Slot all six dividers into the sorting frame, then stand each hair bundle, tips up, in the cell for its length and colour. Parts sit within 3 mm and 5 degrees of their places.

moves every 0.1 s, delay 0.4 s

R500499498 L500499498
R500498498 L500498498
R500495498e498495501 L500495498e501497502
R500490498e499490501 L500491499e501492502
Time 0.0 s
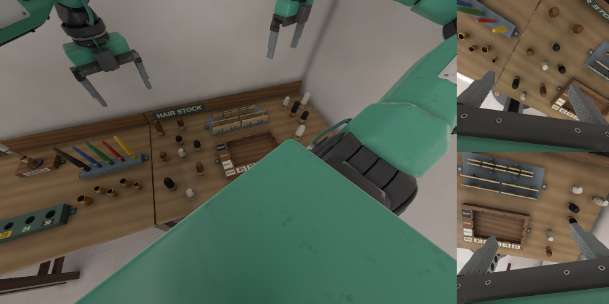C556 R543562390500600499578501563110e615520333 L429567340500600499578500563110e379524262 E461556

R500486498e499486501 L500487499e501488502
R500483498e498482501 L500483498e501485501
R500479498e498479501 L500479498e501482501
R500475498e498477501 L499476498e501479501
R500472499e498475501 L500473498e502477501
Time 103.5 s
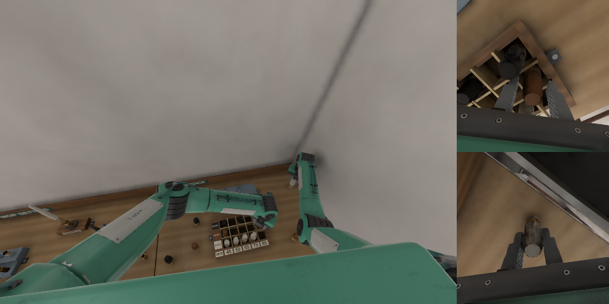C547 R597708377499600500584501445026e572643287 L537707313499600500583501444042e452617304 E494547

R488449485501485500500 L492446500e484475519
R478448474502480500500 L484446500e478475518
R470456463502477500500 L474455501
R464467455503474500500 L458474501
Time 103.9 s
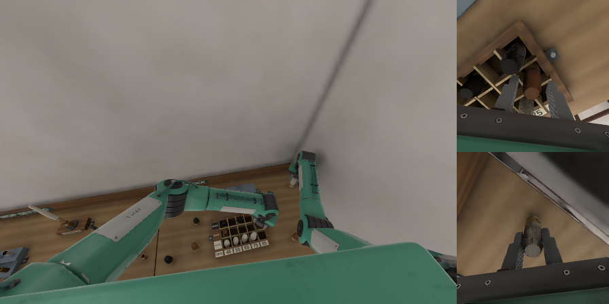C547 R596704376499600500585501448026e572644286 L537702313499600500583501444042e450614306 E494547

R461477451504473500500 L444491503
R458486448503472500500 L436499504e440492499
R457491447502471499500 L434499504e439488496
R458496447502470499500 L433499504e439487492
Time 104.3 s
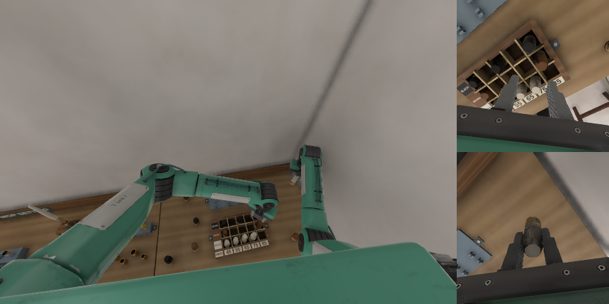C547 R588683366499600503596501473026e571649275 L530681314499600500583501444042e440604313 E494547

R459499447501471499500 L434500504e440487487
R458500447500471498500 L433500504e441486483
R457501447500472498500 L434503504e443487479
R458506448499473498500 L437514504e451492476
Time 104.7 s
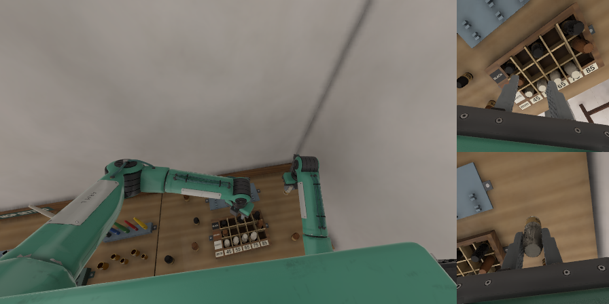C547 R571676344498600508599501514026e572655253 L505678316499600500583501444042e415600314 E494547

R460514451498475498500 L443526504e461498475
R467529459496478498500 L457541503e477509479
R476540470495481499500 L472550501e493519485
R487537483495487499500 L487541501e502518492
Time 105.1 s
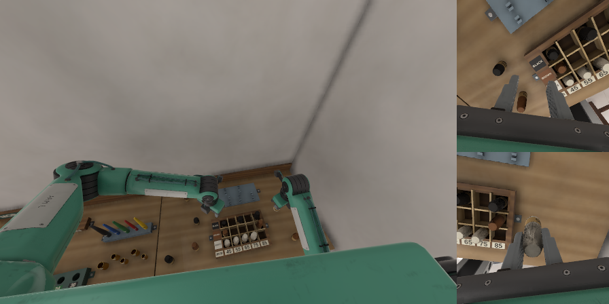C547 R556676325498600509587498550026e576656233 L479679318499600499583501444042e389594306 E494547

R496527493496492500500 L496527500e505512497
R500514498 L500513499
R501503499500499500500
hold
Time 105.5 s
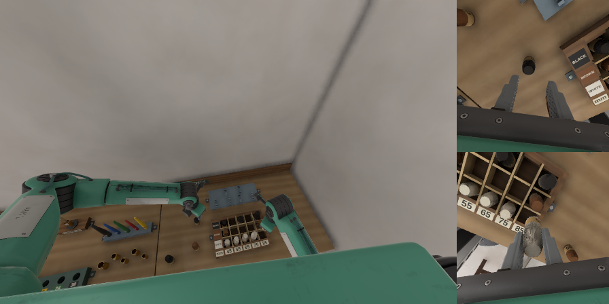C547 R541685306499600504564498577026e581654222 L458693320499600499583500444042e379597298 E494547

hold
hold
R500500499
L501499500
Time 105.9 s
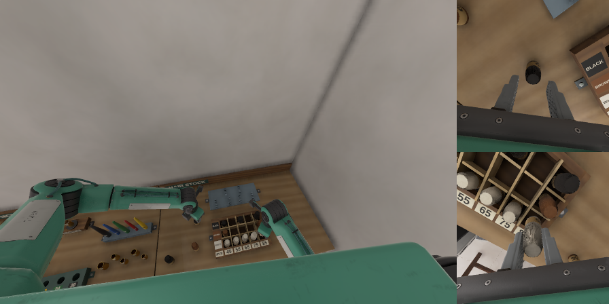C547 R538694303499600500555501583026e581653221 L455703320499600499583500444042e379600296 E494547

L502499500
hold
hold
hold
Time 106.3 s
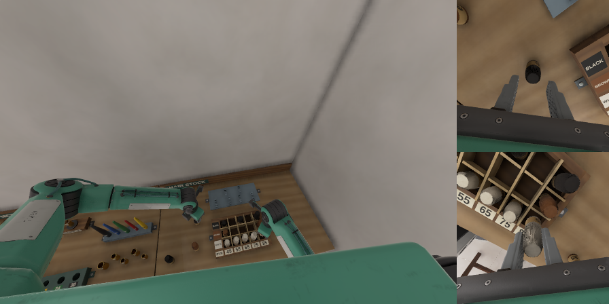C547 R538694303499600500555501583026e581653222 L455703320499600499583500444042e380600296 E494547

R501512499 L499508498
R502525499 L499517498
R501526499 L499517499
R500520499 L500512500
R500511499 L500507499501500500500
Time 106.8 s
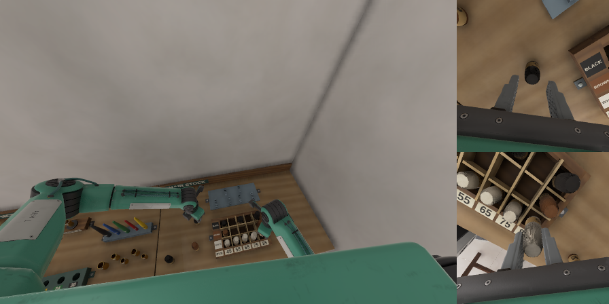C547 R538694303499600500555501583026e581653222 L456703320499600499583501444042e380601297 E494547

R500504499500499500516 L500502499501500499460
L500500499500500500460
L500499499500500500468
hold
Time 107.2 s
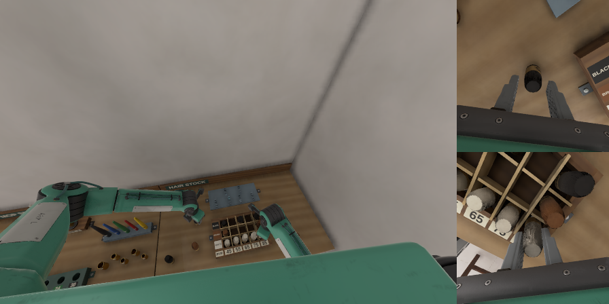C547 R538705303499600500555501583026e582653221 L455710320499600499583500444042e382604296 E494547

R501498500 L500498499
R501488499 L500491499
R502475499 L503480499
R509458499 L513466499e499485509
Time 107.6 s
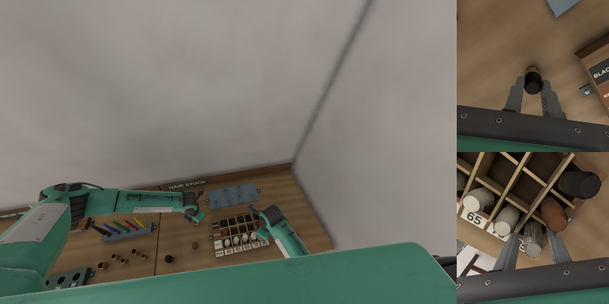C547 R538706303499600500555501584042e582653221 L455711320499600499583500444025e382605296 E494547

R520448499 L524458498e507484515
R537460498 L541464498e521492519
R552480497 L554476497e536503522
R564496496 L562488496e547511522
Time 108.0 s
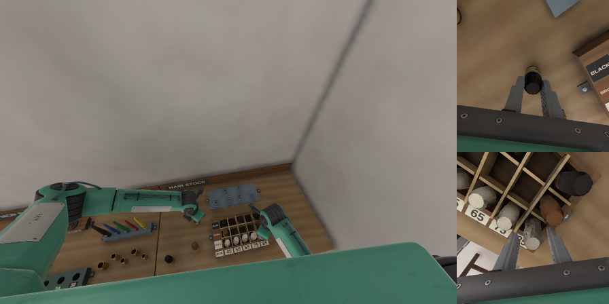C547 R539700303499600500555501584042e583653221 L456707320499600500583500444025e381603296 E494547

R567508496 L563497496e552514518
R558526497 L560505496e553516513
R544540497 L553509496e550516508
R525539498 L536512497
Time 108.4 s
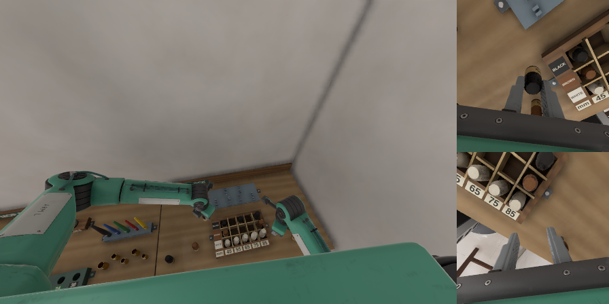C547 R554685303499600500555501584042e592650220 L472692319499600500583500444025e389600303 E494547

R508528499 L517513499
R500515498 L505509499
hold
hold
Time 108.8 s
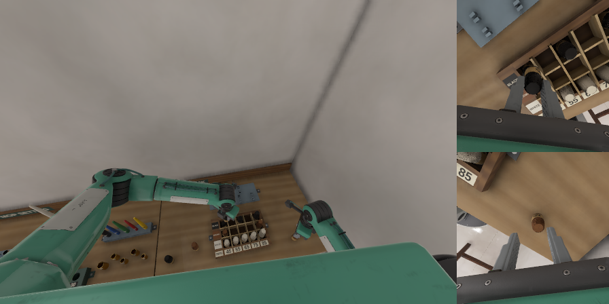C547 R576693302499600499555501584042e603643213 L494693318499600499583501444025e411606309 E494547

hold
hold
hold
L498499499
